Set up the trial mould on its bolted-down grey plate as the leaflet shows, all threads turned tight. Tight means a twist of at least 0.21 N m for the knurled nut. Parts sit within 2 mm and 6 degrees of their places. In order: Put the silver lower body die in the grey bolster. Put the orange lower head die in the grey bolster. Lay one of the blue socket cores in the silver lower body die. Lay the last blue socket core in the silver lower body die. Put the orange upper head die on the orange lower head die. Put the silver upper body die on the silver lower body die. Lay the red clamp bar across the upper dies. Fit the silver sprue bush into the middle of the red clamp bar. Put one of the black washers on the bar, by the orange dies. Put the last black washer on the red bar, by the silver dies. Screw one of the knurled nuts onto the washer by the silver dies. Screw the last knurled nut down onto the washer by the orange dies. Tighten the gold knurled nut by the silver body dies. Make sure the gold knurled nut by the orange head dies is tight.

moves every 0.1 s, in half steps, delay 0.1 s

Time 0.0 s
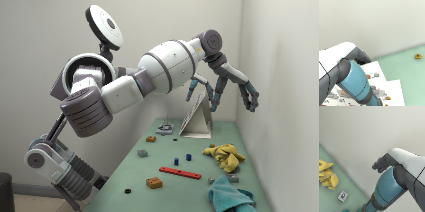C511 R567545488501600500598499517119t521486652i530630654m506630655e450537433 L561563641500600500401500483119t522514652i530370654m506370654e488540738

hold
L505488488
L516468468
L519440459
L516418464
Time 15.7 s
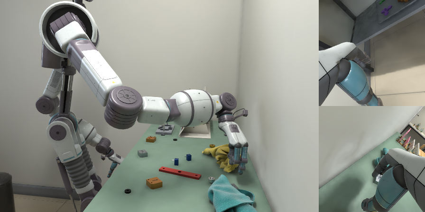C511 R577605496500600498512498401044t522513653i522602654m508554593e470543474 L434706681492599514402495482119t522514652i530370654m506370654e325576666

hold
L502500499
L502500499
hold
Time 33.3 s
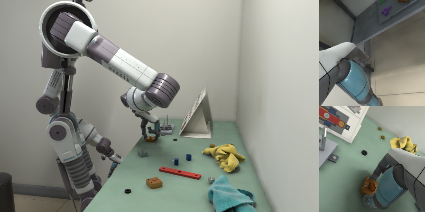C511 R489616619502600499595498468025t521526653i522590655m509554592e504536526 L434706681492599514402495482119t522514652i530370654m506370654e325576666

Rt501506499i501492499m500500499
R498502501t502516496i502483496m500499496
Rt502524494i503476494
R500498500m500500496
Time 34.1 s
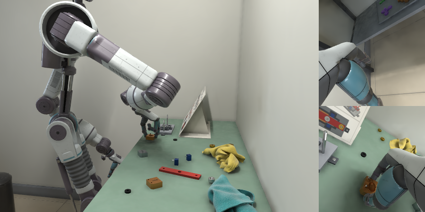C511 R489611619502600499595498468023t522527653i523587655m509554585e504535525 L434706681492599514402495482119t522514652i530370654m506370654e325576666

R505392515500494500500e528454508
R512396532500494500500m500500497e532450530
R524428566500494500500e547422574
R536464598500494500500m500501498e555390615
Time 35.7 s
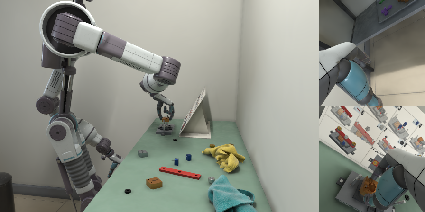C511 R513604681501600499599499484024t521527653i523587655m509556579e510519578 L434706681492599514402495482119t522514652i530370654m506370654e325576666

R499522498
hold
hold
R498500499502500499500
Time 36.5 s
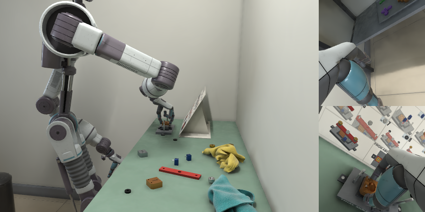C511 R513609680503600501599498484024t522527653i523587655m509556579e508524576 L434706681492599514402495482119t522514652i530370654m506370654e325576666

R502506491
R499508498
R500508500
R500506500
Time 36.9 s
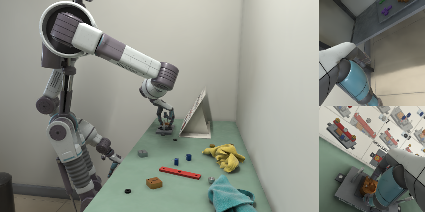C511 R513611679504600499598496482024t521527653i523587655m509556579e507525576 L434706681492599514402495482119t522514652i530370654m506370654e325576666

R500506500
R500508500
hold
hold
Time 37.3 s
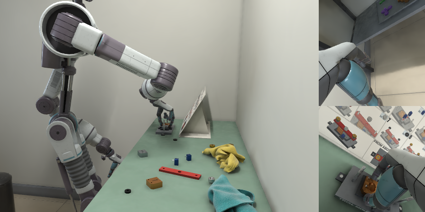C511 R513612679504600499598496482024t521527653i523587655m509556579e507526576 L434706681492599514402495482119t522514652i530370654m506370654e325576666

R499508498t502519496i502481495
Rt501506499i501493499
Rt500499500i501500500
R500502500i501500500
R500490500t500499500i500501500e506490500
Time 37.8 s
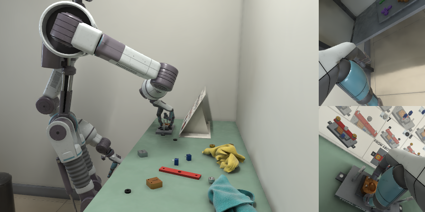C511 R513612679503600500598497482025t521526653i523588655m509556579e507526576 L434706681492599514402495482119t522514652i530370654m506370654e325576666

R500470500e510480499
R502434499t500497500i499502500e517466493
R498408494500498500500t500495500i499506500m500499504e523454487
R488408466499490498500t500496500m500500507e530448462
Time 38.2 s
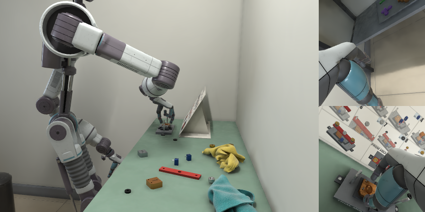C511 R513605679504600500598496482028t521525653i523590655m509556579e509522576 L434706681492599514402495482119t522514652i530370654m506370654e325576666

R479424435499480496500m500500507e534450433
R471456409496472495500m500500508e533458409
R465486389496466493500m500500506e527466396
R466502381494464493500m500499505e521466389
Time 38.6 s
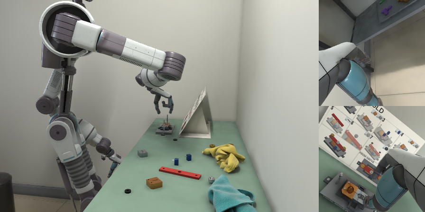C511 R509588667507600500600493496034t521521653i522595655m509555587e516512562 L434706681492599514402495482119t522514652i530370654m506370654e325576666

R471502381494464493500e516460385
R481502380494464493500m500500502e508452381
R489504378492464494500e502448374
R501504377492464494500e494442368
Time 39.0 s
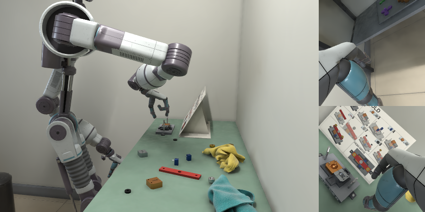C511 R503588641514599499596487523034t521521653i522595655m509554592e519503538 L434706681492599514402495482119t522514652i530370654m506370654e325576666

R507506379493464496500e486440362
R514506379493464496500e473436360
R518504380490464495500e460434360
R519502382490464495500e448434361
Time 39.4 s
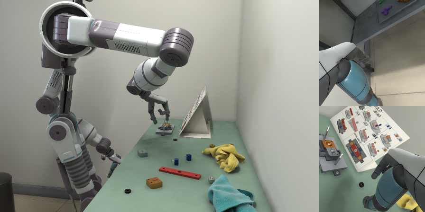C511 R504590615520598498585484550034t521521653i522595655m509555593e516490508 L434706681492599514402494482119t522514652i530370654m506370654e325576666

R519506382490466495500e438436362
R518506380490466495500e425438368
R519502382490466495500e417438377
R518504386489468497500e407452384
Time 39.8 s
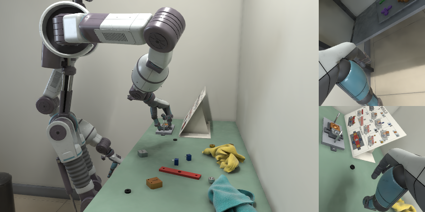C511 R508590588526597497568484572034t521521653i522595655m509555593e503477479 L434706681492599514402495482119t522514652i530370654m506370654e325576666

R519506390485470498500e392478382
R521502389483472499500e378494386
R517504389481472499500e375502398
R516504399485472498500e387508421
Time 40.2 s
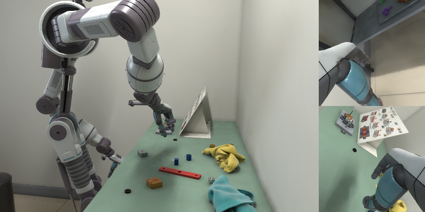C511 R512591564530595493548491587034t521521653i522595655m509555593e479471453 L434706681492599514402495482119t522514652i530370654m506370654e325576666

R514504414487476498500e406508443
R514508423487480498500e420512455
R512526430493478498500e433518466
R510558434503476495500e451528477
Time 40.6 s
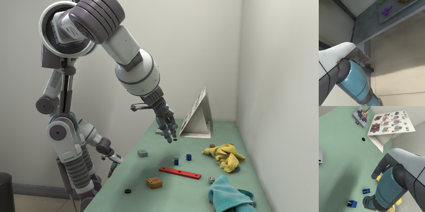C511 R515592544534594489531500595034t521521653i522595655m509555593e457473438 L434706681492599514402495482119t522514652i530370654m506370654e325576666

R508562452505484494500e474534491
R504550478503492497500e493530498
R501530498e500520500
hold
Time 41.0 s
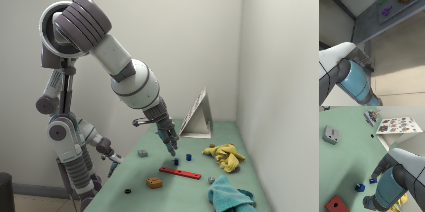C511 R517603534537593496519497598034t521521653i522595655m509555593e450479436 L434706681492599514402495482119t522514652i530370654m506370654e325576666

hold
hold
hold
hold
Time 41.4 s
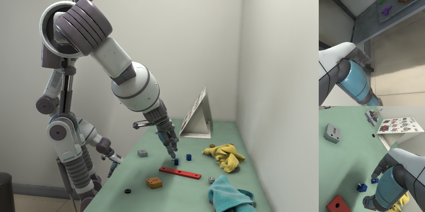C511 R517605534537593496519497598034t521521653i522595655m509555593e450481436 L434706681492599514402495482119t522514652i530370654m506370654e325576666

R507506502498498501500t500502501i500497500
R512516505498496501500t500505501i500494500
R517532507500494500500t500508500i500491500
R517542507500492500500t500510500i501490500
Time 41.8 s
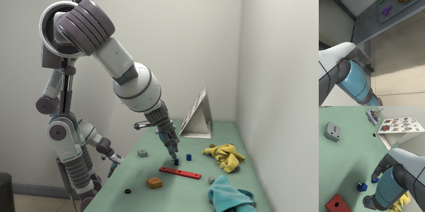C511 R518606534537593496518498598031t521523654i522593655m509555593e453481437 L434706681492599514402495482119t522514652i530370654m506370654e325576666

R512538505t500511500i501489500
R504526501t500511500i501489500
R498512501t500511500i501494500
Rt500504500i501494500
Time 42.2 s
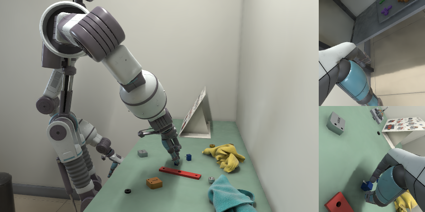C511 R521614535537593497514498599011t521535654i523580655m509555593e458485440 L434706681492599514402494482119t522514652i530370654m506370654e325576666

Rt500504500i501495500
R502500499t500503499i500496499
Rt501511497i501491497m500500497
R501500502t502517494i502485494m500499496
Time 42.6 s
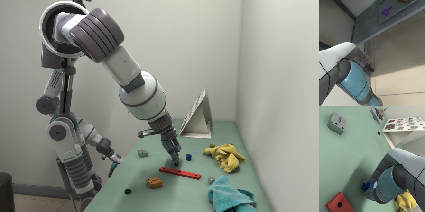C511 R521614535537593497514498599005t521540654i524575655m509555593e458486440 L434706681492599514402495482119t522514652i530370654m506370654e325576666

R500500500t502517494i503484494
R499496498t502518494i503483494m500500496
R499484498m500500496
R501466504498500501500m500500496e494478495
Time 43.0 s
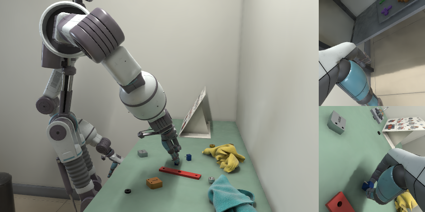C511 R521614535537593497514498599002t521542653i524574655m509554588e458485440 L434706681492599514402495482119t522514652i530370654m506370654e325576666

R499440519486506502500m500500496e499474498
R498426542476510505500e514484506
R496448576482506503500m500500496
R497478607496502501500
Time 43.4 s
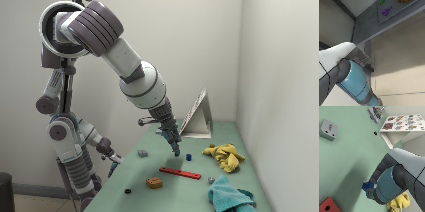C511 R521603539536592487518506598002t521542653i524574655m509554583e458481440 L434706681492599514402495482119t522514652i530370654m506370654e325576666

R501494621508498500500m500501497
R501496621514496498500
R498496620513494496500
R496496620513494496500e563544558
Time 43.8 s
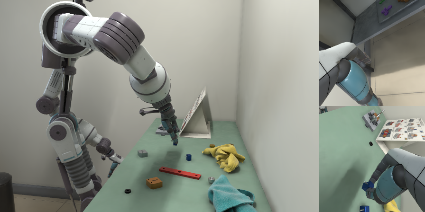C511 R521600564536593490517504598002t521542653i524574655m509555580e473488449 L434706681492599514402494482119t522514652i530370654m506370654e325576666

R499496621e569544569
R499496623506500498500e570544579
R499496623504500499500
R499496623
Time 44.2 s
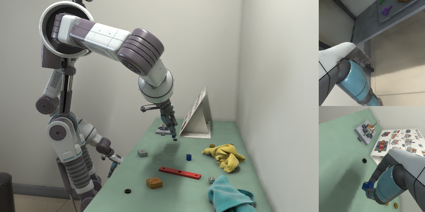C511 R521599591537593496515498599003t521542653i524574655m509555579e488498465 L434706681492599514402495482119t522514652i530370654m506370654e325576666

R497498622e566538601
R497496622e561534605
R497496622e554532609
R499496623t504517495m500501499e546530611
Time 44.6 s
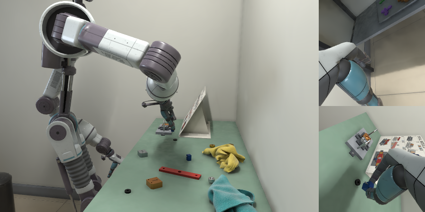C511 R520598618537593497515498599003t521542653i524574655m509555579e503506487 L434706681492599514402494482119t522514652i530370654m506370654e325576666

R499496621e538528614
R499494621e533524616
R499494621502502499500e529520617
R498500618e520520615
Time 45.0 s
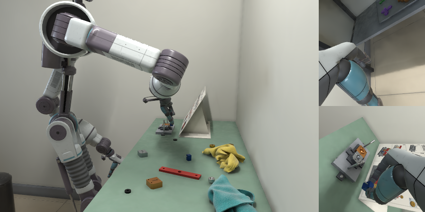C511 R520597645537593496515498599003t522542653i524574655m509556579e512512512 L434706681492599514402495482119t522514652i530370654m506370654e325576666

R498520599e508528596
R499538573e497536572
R498548536e491536538
R500538508
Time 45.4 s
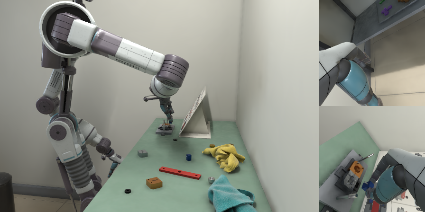C511 R520602667537593496516498599003t522542653i524574655m509556579e514517534 L434706681492599514402494482119t522514652i530370654m506370654e325576666

R501522496
hold
hold
hold
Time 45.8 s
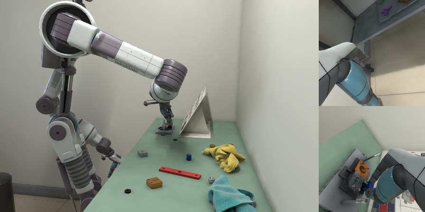C511 R520607668537593497516497599003t522542653i524574655m509556579e513521536 L434706681492599514402495482119t522514652i530370654m506370654e325576666

R498500501501502504500
R498502501503506510500
R498502499502506512500
R496504499501506510500
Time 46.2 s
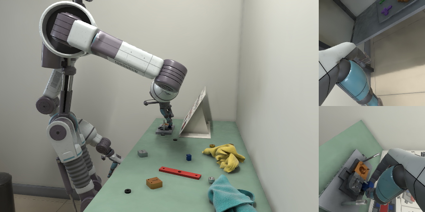C511 R519607668534594497518496598003t522542653i524574655m509556579e513522535 L434706681492599514402495482119t522514652i530370654m506370654e325576666

R498504501502504506500
R498508501
R498508501499500496500
R498510501498500492500
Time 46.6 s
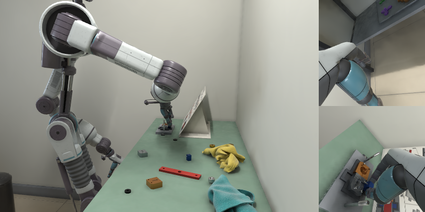C511 R519608668530595497521497598003t522542653i524574655m509556579e512522535 L434706681492599514402495482119t522514652i530370654m506370654e325576666

R498510501500500492500
R498508501500500492500
R498504501498500494500
hold
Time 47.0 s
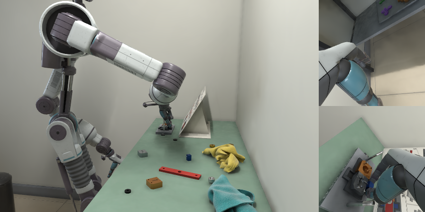C511 R519610668535594496521496598003t522542653i524574655m509556579e511525536 L434706681492599514402495482119t522514652i530370654m506370654e325576666

hold
hold
R500502500t503513496i502487496
R500504500t501504499i501496499
Rt500499500i500501500
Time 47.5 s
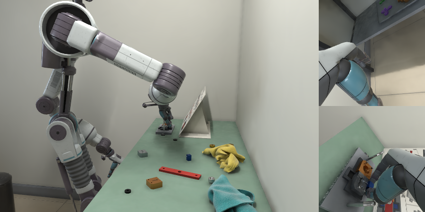C511 R519611668536593495521497598003t522541653i524574655m509556579e511525536 L434706681492599514402495482119t522514652i530370654m506370654e325576666

R500498500
R500484500500502500500i500501500
R501466496502508501500t500499500e505488490
R505450474511530503500t500497500i499502500e492506467
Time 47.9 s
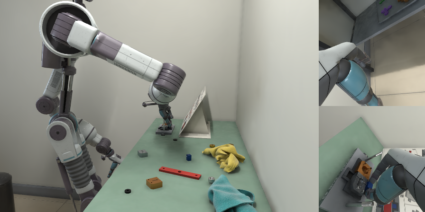C511 R518608668536593495522497597006t521540653i524576655m509556579e511525536 L434706681492599514402495482119t522514652i530370654m506370654e325576666

R509446447520554504500t500493500i499506500m500499504e474536441
R515468412523566506500t500490500i498510500m500498508e456556417
R520492385523570506500t500489500i498512500m500499505e447558405
R521502375520570504500t500490500i499510500m500499507e443552407
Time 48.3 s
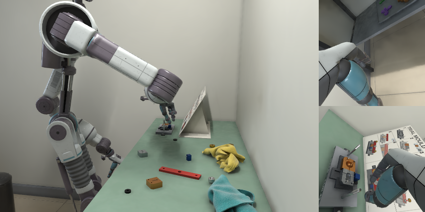C511 R521600654529596496559486580017t521532653i523584655m509555584e507531524 L434706681492599514402495482119t522514652i530370654m506370654e325576666

R521504375518572505500m499500507e441546415
R521506375516572506500e444540425
R521506375516572504500m500500504e446532433
R518506373514572504500e449526442
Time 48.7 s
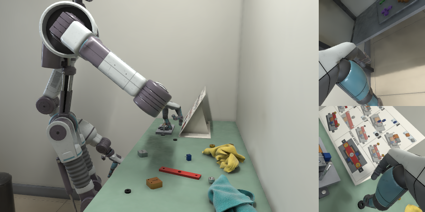C511 R525600627522598497591481536029t521524653i522592655m508554591e494540505 L434706681492599514402495482119t522514652i530370654m506370654e325576666

R520504373512572507500m500500501e453520447
R520506373511574507500e455518455
R519508375509574508500e459516460
R520504377506574507500e462512465
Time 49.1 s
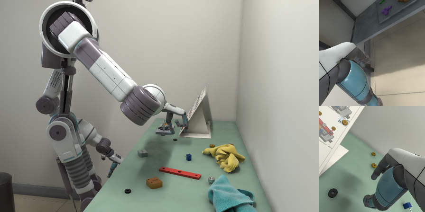C511 R529601600515599498597485482029t521524653i522592655m508554593e483545492 L434706681492599514402495482119t522514652i530370654m506370654e325576666

R521506375504574507500e465510467
R521504375504574507500e467508468
R519506375503572510500e468508470
R518506380500570508500e477498473
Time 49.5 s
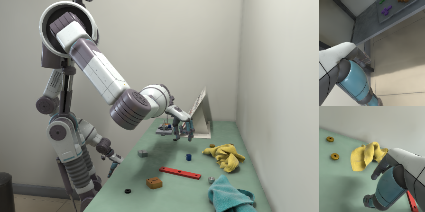C511 R533602573508600498574493433029t521524653i522592655m508554593e475547484 L434706681492599514402495482119t522514652i530370654m506370654e325576666

R519504390500564506500e513456467
R514506421500550506500e535438471
R510508451497532505500e531452484
R504506478497516503500e516478497
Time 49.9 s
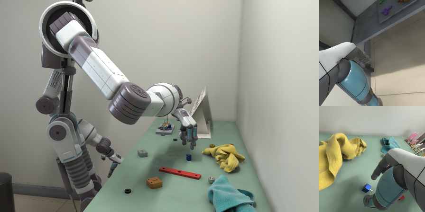C511 R536603553502600498540497408029t521524653i522592655m508554593e475540476 L434706681492599514402495482119t522514652i530370654m506370654e325576666

hold
hold
hold
R503508497500502500500t500502500i500498500
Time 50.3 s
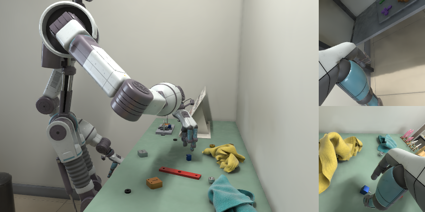C511 R536604551501600497536497407029t521524653i522592655m508554593e477537476 L434706681492599514402495482119t522514652i530370654m506370654e325576666

R505520494500504500500t500505500i500494500
R504536493500504500500t500508500i501491500
R504544493500504500500t500510500i501489500
R503538495t500510500i501489500
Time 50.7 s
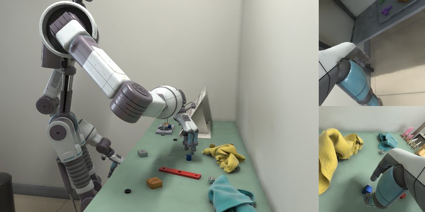C511 R537609550501600497534497406019t521530653i523585655m508554593e477538477 L434706681492599514402495482119t522514652i530370654m506370654e325576666

R502526499t500510500i501489500
R499512498t500509500i501494500
R499504498t500503500i501496500e503494497
Rt500501499i500495499
